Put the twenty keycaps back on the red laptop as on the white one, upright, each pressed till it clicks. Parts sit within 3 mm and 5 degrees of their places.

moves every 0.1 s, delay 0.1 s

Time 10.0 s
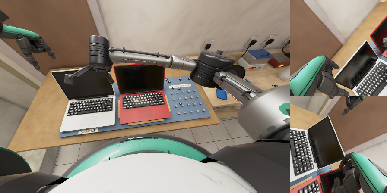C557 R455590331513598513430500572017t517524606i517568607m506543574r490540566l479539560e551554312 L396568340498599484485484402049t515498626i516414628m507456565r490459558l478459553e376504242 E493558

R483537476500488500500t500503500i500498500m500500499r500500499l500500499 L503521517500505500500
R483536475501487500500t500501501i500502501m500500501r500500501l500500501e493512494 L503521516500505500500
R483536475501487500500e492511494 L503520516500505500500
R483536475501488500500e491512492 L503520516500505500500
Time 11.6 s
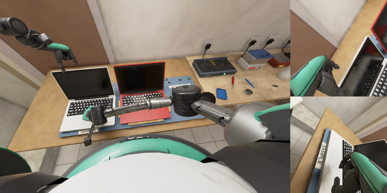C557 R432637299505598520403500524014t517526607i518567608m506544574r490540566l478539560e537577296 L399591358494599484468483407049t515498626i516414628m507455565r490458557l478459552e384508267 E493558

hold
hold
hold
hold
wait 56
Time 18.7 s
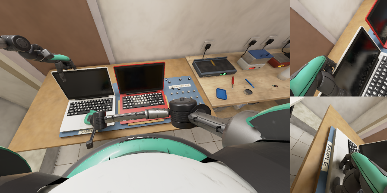C557 R429647298504598521403499523013t517527605i518567606m506544574r490540566l478539560e534584288 L396601351494599485469483406051t515498626i515409628m507455565r490458557l478459552e380511263 E493558

R503518500 L500501486
Rt501498502 L500497481498502500500
Rt501501502i500500502m500500499r500500499l500500499 L500494474497505500500
Rt501502501i500498501m500500497r500500497l501500497 L499492468496510501500
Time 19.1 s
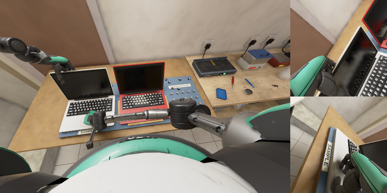C557 R428647297503598520403498523013t516527604i518566605m506544574r490540566l478539560e534584287 L396599346494599484468483407053t515498626i513405627m507455565r490458557l478459552e378511259 E493558

L497492467494515502500
Rm500500497r500500497 L496493468493520503500
Rm500500497r500500497l501500497 L496494469492522504500
L496496469492523505500
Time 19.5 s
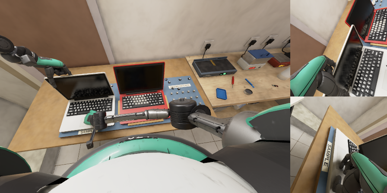C557 R428647298503598520403498523010t516530603i518566604m506544571r490540563l479539557e534585287 L396596336489597480453477415053t515498626i514405627m507455565r490458557l478459552e375512250 E493558

Rm500500497r500500497 L496498469492523505500
Rt501499503m500500497r500500497l500501498 L497501469493523505500
L498504469494523505500
Rm500500497r500501498 L498506470494523506500
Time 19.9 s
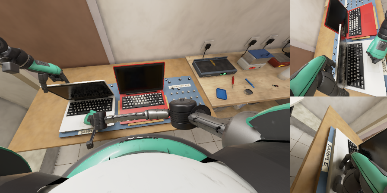C557 R428647298503598520403498523009t516531602i518566604m506544567r490540560l479540554e534585287 L395595324473594478430465437054t515498626i513404626m507455565r490458557l478459552e373514245 E493558

Rt501499503m500501498l500501499 L499509471494523507500
L499512472494523507500i503505501
Ri500499503r500502499 L500515472494523507500
Rt501498503m500500501 L500517473495522507500
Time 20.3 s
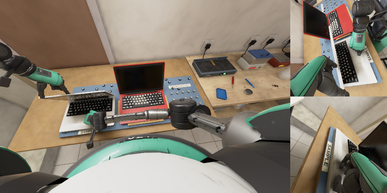C557 R428647298503598520403498523009t516531603i518566604m506544565r490541558l479541553e534585287 L395597316461590483419457459054t515498626i511404626m507455565r490458557l478459552e372516241 E493558

Rr500501501l500500501 L499518474496515505500i504504501
Rt501497503i500500503m500499502 L498518476
Rm500499503r500499503l500499502 L498516480
Rt501497503l501499502 L498513486
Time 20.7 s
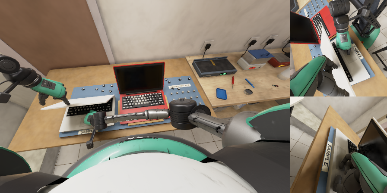C557 R428647298503598520403498523009t516531603i518566604m506544566r490542559l478541553e534585287 L396604307452587489416451477051t515498626i511409627m507455565r490458557l478459552e371522236 E493558

Rm500500503r500499503l501499502 L498508491
Rt501497503i499501503l500499502
Rm500500502
Rl500500501
Rt501498503
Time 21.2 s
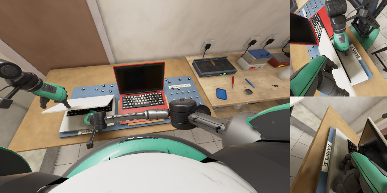C557 R428647298502598521403498523009t516530603i518565604m506543570r490541562l478539557e534585287 L396605305452587489416451477051t515498626i512410627m507455565r490458557l478459552e370526234 E493558

Rt501499503i500500503m500500499r499500499l501501499
Rm500500498r499500498l500501498
Rm500500497r500501498
hold
Rt501498503
Rt501497503i499501503m500500501
Rr500499501l501499501
Rm500500502r500499502
Rm500500502l501499502
hold
Rl500500501
hold
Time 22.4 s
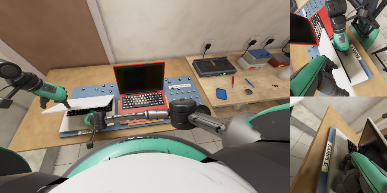C557 R428647298502598521403498523009t516530603i518565604m506543570r490541562l479539556e534585287 L396605304452587489416451477051t515498626i512410627m507455565r490458557l478459552e370526234 E493558

hold
hold
Rl500500499
hold
hold
hold
hold
hold
hold
hold
hold
hold
hold
L497503497
hold
hold
hold
hold
hold
hold
hold
hold
hold
hold
hold
hold
L497503497
hold
hold
hold
hold
hold
hold
hold
hold
hold
hold
hold
hold
hold
hold
hold
hold
hold
hold
hold
hold
hold
hold
hold
hold
hold
hold
hold
hold
hold
hold
hold
hold
hold
hold
hold
hold
hold
hold
hold
Li503499500
hold
hold
hold
hold
Rm500500499
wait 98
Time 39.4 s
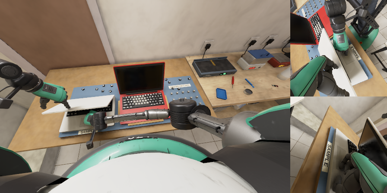C557 R428647298503598521403498523009t516530603i518565604m506543569r490541562l479539556e534585287 L396606304452587489416451478051t515498626i513410628m507455565r490458557l478459552e370526234 E493558

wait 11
R505505501 L497496501
R507494500500501497500 L497489501i503498500
R515490494500503498500t501498502i500499502 L498476494i502498499
R526488486499506500500t500498501i500501501m500500505r500499503l501499503 L502469486
R541489479499510500500t500498501 L503475486t500506498i500489497m500501510r500502509l501502507
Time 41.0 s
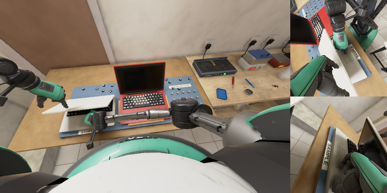C557 R432645296505598520403500525011t517528606i517566607m506543569r490541562l479539556e537585287 L396601303452587488416450479050t515498626i515411628m507455565r490458557l478459552e371529231 E493558

R552488479498512500500l500500502e545510496 L502486492t500500498i500493497
R559490490498514501500r500500502l500501501e551506496 L501493498t500496497i500498497r500501507
R561494502498515501500e554502495 L500494501t500491493
R561496514498516500500l500500501e554498494 L500494501t500489486i500508491
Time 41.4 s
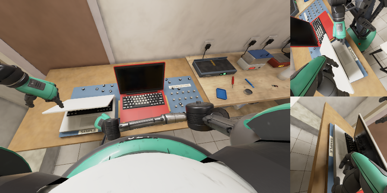C557 R450641290506598517408499540014t517527607i517567607m506543574r490540565l479539559e554589287 L397594300452587488416450479052t515499624i515407626m507456574r490460566l479461559e372540227 E493558

R560497520497516500500e552493494 L500494500t500489484i500511484
R558497525497516501500e551489495 L500494499t501490488i501511484
R557497528498516501500e549485494 L500494500t501488494i501510490
R556497530498516501500e546482493 L500494500t501490498i501510497
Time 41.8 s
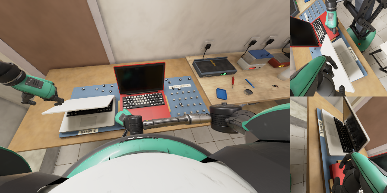C557 R475639296508599512419499559014t517526607i517567607m506543574r491540566l479539560e576586283 L397592300452587488416450479031t516485609i516421611m507456575r490460566l479461559e372540226 E493558

R555497532498515501500 L500494500t501495499i501510499
R555497533498515501500 L500494500i500506500
R554497533499515501500 L500494500t500501500i500503500
R554497533499515501500 L500493500i500501500
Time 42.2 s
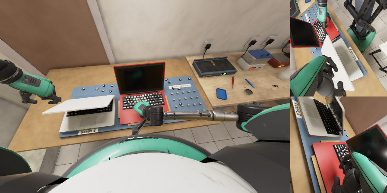C557 R497638309508599508434500575014t517526607i517567607m506543574r491540566l479539560e594578280 L397589300452587488416450479017t517476606i517432608m507456575r490460566l479461559e372540226 E493558

R553498533499515501500 L500494500t500498500
R553498535499515502500e527473492 L500494500t500499500i501503499m500500499
R552498536499515502500e524473493 L500494500t500498500i500500499m499500500
R551498538499515502500e519476493 L500494500
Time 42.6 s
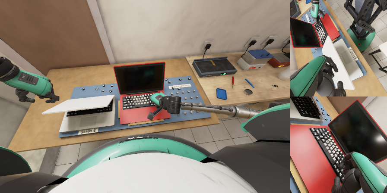C557 R518637322507600504451500587014t517526607i517567607m506543574r491540566l479539560e607568275 L397587300452587488416450479016t517475606i517433608m507456574r490460566l479461559e371539227 E493558

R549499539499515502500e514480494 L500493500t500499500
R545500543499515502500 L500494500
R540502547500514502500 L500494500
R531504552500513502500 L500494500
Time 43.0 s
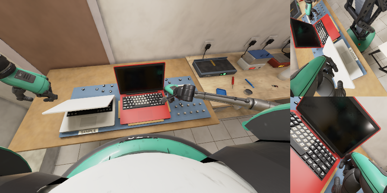C557 R538637338505600501470500595014t517526607i517567607m506543574r491540566l479539560e613560273 L397584300452587488416450479015t517474607i517432607m506456574r490460566l479461559e371539227 E493558

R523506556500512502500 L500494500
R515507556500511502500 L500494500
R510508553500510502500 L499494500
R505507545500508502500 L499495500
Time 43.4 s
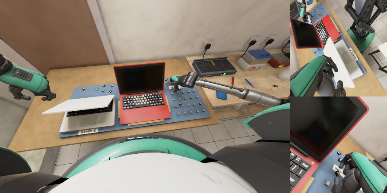C557 R549639359502600500487500599014t517526607i517567607m506543574r491540566l479539560e609562279 L397582300452587488416450479015t517474606i517432607m506456574r490460566l479461559e371538227 E493558

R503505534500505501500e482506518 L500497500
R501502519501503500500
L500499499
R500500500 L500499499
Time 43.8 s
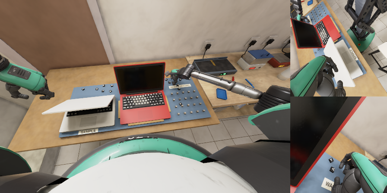C557 R551641374500600499495501600014t517526607i517567607m506543574r491540566l479539560e602565286 L397580300452587488416450479015t517474606i517432607m506456574r490460566l479461559e371537227 E493558

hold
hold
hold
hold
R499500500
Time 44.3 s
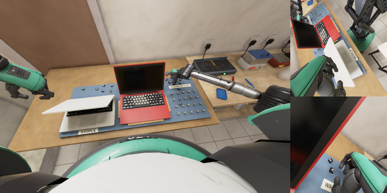C557 R551641374500600500496500600014t517526607i517567607m506543574r491540566l479539560e602565286 L397580300452587488416450479015t517474606i517432607m506456574r490460566l479461559e371538227 E493558

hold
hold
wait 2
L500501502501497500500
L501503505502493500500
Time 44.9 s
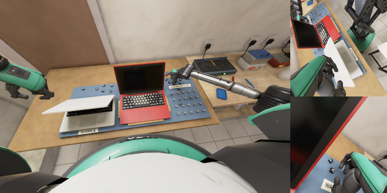C557 R550641374500600500496500600014t517526607i517567607m506543574r491540566l479539560e602565286 L397580300452587488416450479015t517474606i517432607m506456574r490460566l479461559e371538227 E493558

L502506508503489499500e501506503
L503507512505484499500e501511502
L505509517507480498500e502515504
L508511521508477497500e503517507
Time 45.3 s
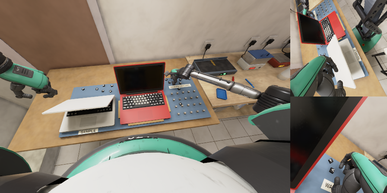C557 R550641374500600500496500600014t517526607i517567607m506543574r491540566l479539560e602565286 L398582303455588484420452465015t517474606i517432607m506456574r490460566l479461559e371539228 E493558

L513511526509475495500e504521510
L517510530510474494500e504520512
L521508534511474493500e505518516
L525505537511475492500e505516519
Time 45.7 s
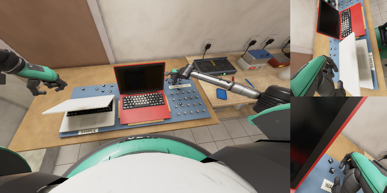C557 R550641374500600500496500600014t517526607i517567607m506543574r491540566l479539560e602565286 L403587313466592480434462435015t517474606i517432607m506456574r490460566l479461559e373546232 E493558

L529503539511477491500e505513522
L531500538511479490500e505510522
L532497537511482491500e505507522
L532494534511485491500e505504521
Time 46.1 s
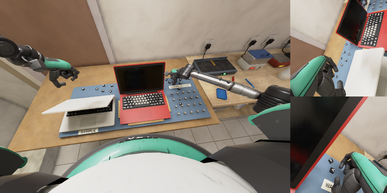C557 R550641374500600500496500600014t517526607i517567607m506543574r491540566l479539560e602565286 L415589328483597485456479413015t517474606i517432607m506456574r490460566l479461559e375552241 E493558

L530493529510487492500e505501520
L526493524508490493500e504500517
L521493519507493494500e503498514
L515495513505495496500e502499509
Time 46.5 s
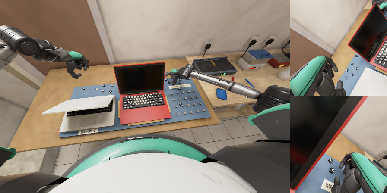C557 R550642374500600500496500600014t517526607i517567607m506543574r491540566l479539560e601565286 L428586341496600495472494404015t517474606i517432607m506456574r490460566l479461559e377553249 E493558

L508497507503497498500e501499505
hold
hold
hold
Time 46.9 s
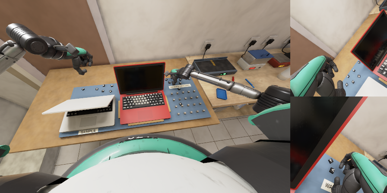C557 R550642374500600500496500600014t517526607i517567607m506543574r491540566l479539560e601565286 L432585344500600500476500403015t517474606i517432607m506456574r490460566l479461559e378553252 E493558

R499501501
R496511507500499500500
R494521513500498500500
R496521511
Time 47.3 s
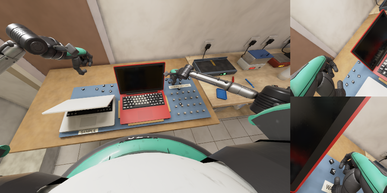C557 R549644376500600500495500600014t517526607i517567607m506543574r491540566l479539560e600566287 L432585345500600500476500403015t517474606i517432607m506456574r490460566l479461559e378553252 E493558

R498515505
R500512501
R500512499500500500500
hold
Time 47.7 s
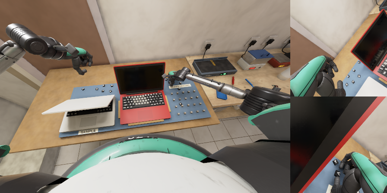C557 R549651378500600500494500600014t517526607i517567607m506543574r491540566l479539560e595569288 L432585344500600500476500403015t517474606i517432607m506456574r490460566l479461559e378553252 E493558

R500504499
hold
Ri500500501
hold
R501502499t500502501i500499501
R501500499t500503500i500498500m500500499r500500499l500500499
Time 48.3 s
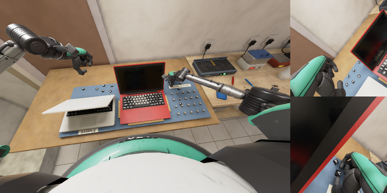C557 R548651378500600500494500600014t517527606i517568607m506543574r491540566l479539560e595570289 L432585345500600500476500403015t517474606i517432607m506456574r490460566l479461559e378553253 E493558

R501498499t500504499i500497499m500500497r500500497l501500497
Ri500496499
Rt500503499m500500497r500500497
Ri500498500m500500497r500500497l500500497
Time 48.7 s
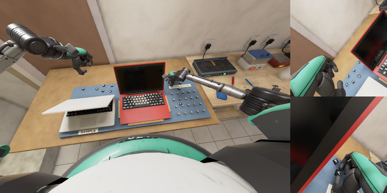C557 R549651378500600500494500600008t517530605i518564607m506543571r491540564l479539557e595570288 L432585344500600500476500403015t517474606i517432607m506456574r490460566l479461559e378553252 E493558

Rt500497501i500501501m500500503r499500503l500500503
Rt501500500i500498500m500500503r499501502l500500502
Rt500499501i500500501m500500504r500500502l500500502
Rr500501501l500500501
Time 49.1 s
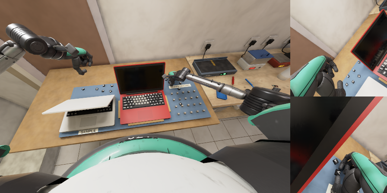C557 R549651378500600500494500600008t518530606i518563607m506543573r490540565l479539558e595570288 L432585344500600500476500403015t517474606i517432607m506456574r490460566l479461559e378553252 E493558

Ri500501501
Rr500500501
Rl500500501
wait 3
Rt500504500i500496500 L499506502500499500500
R499500501t500505500i500495500 L498513505500497500500
Ri500495500 L496521508500496500500
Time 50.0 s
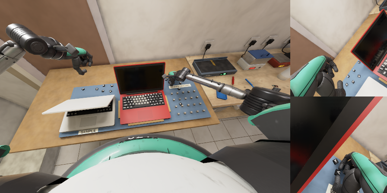C557 R549651378500600500494500600007t517531606i518563608m506543574r490540566l479539560e595570288 L432586345500600500477500403015t517474606i517432607m506456574r490460566l479461559e378553252 E493558

Rt500501500 L495525510500495500500
Rt501500499i501497498l500500499 L495527511500495500500
Rt501502498i501496497m500500497r500500497l501500497 L495527511500494500500
L495527510501494500500
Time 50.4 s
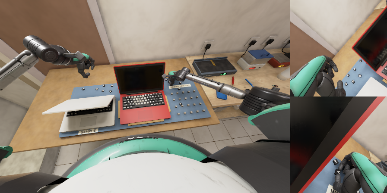C557 R548651378500600500494500600004t517533607i518560609m506543574r490540566l478539560e595570289 L430595348500600499483499401015t517474606i517432607m506456574r490460566l479461559e380557253 E493558

Rt500504498i501496498m500500497r500500497 L495527510501494500500
Rm500500497r500500497l501501497 L495527510501495500500
R500499500m500500497r500500497 L495527511500495500500
R500495500m500500497r500500497 L495528511500495500500
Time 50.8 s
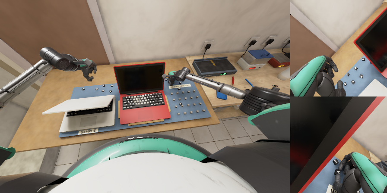C557 R548651378500600500494500600004t518533606i519560608m507543570r490540562l479539556e595570289 L428606353500600500491500400015t517474606i517432607m506456574r490460566l479461559e383562255 E493558

R500490498500499500500m500500497r500501497l500501498 L495527511500494500500
R501486487500494500500 L495527510501494501500
R501484474500488500500m500501498 L495527510501494501500
R502482459500482500500m500501498r499501499l500501499 L495527510501495500500
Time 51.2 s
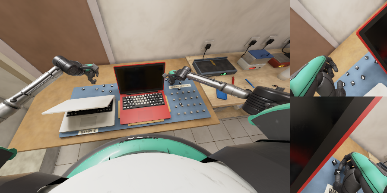C557 R548647376500600500491500600004t518533606i519560608m507543567r490541559l479540553e598568287 L426618357500600500498500400015t517474606i517432607m506456574r490460566l479461559e386567256 E493558

R500480450500477500500 L495526510500495500500
R497481445499473500500 L495526510500494500500
R491483447499471500500 L495526511501494500500
R480488454499470500500 L495528511501494500500
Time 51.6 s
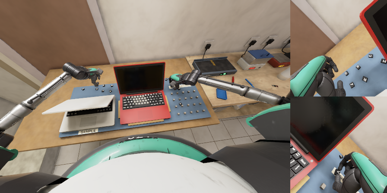C557 R548640358500600501462500593004t518533606i519560608m507544565r490541558l478541552e611559278 L424629361500600499506499400015t517474606i517432607m506456574r490460566l479461559e391571259 E493558

R467492462499469500500 L495527511500495500500
R456497471499468500500 L495526510500495500500
R449500479499468500500e485505521 L495523510501495501500
R446503484499469500500e478509527 L496520508501496501500
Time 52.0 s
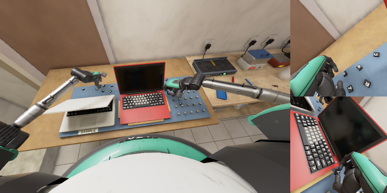C557 R537636342501600500427500569004t518533606i519560608m507544565r490541558l478541552e614555276 L422640366501600499513499401015t517474606i517432607m506456574r490460566l479461559e396576263 E493558

R444503486500470501500e473512529 L497514506500497500500
R444504486500471501500 L498508503500498500500
R445503487500471500500
R447504487500472500500 L500500500
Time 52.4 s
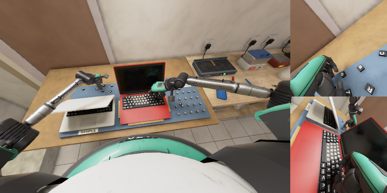C557 R515638336500600500406500533004t518533606i519560608m507544565r490541558l478541552e604560287 L422646368500600500518499402015t517474606i517432607m506456574r490460566l479461559e400578265 E493558

R451504488500474500500
R460505490500479500500
R469504493500484500500
R483503495500491500500
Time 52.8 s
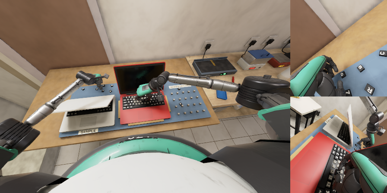C557 R497639332500600500400500501004t518533606i519560608m507544565r490541558l478541552e589565297 L422646368500600500518500402015t517474606i517432607m506456574r490460566l479461559e401578265 E493558

hold
hold
hold
hold
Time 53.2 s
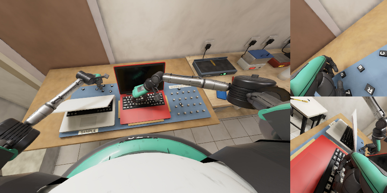C557 R491640330500600500401500489004t518533606i519560608m507544565r490541558l478541552e585566298 L422646368500600500518500402015t517474606i517432607m506456574r490460566l479461559e401578265 E493558

R499507500500501500500 L501503505500498500500
R497513499500502500500 L502507509500497500500
R498513498 L502509508
R499508499 L501510503
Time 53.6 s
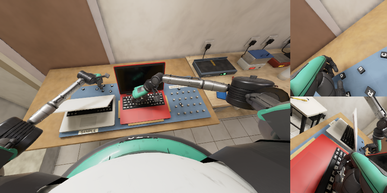C557 R490643330500600500400500491004t518533606i519560608m507544565r490541558l478541552e584568298 L422647370500600500520500402015t517474606i517432607m506456574r490460566l479461559e403578267 E493558

R500503500 L500511501
L500511500e503500502
L500507499
L500504499
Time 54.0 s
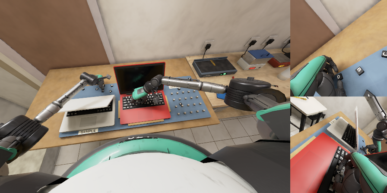C557 R490645330500600500400500491004t518533606i519560608m507544565r490541558l478541552e583569298 L422652371500600500521500402014t517474606i517432607m506456574r490460566l479461559e405579268 E493558

hold
hold
hold
Ri500497499r500501499 L500501499t501498501i500502500
Rt500501500i500499500r500501500 L500498499t501496501i500504500
